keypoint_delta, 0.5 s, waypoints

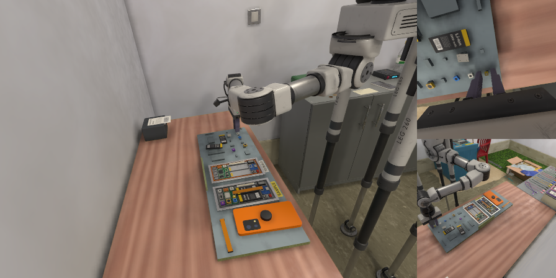R 79 511 898, 0 100 0, -14 0 99, 20. Base. Camera 544, -6 53 85, 99 11 0

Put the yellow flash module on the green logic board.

R500500500498500513502500487 B500500500
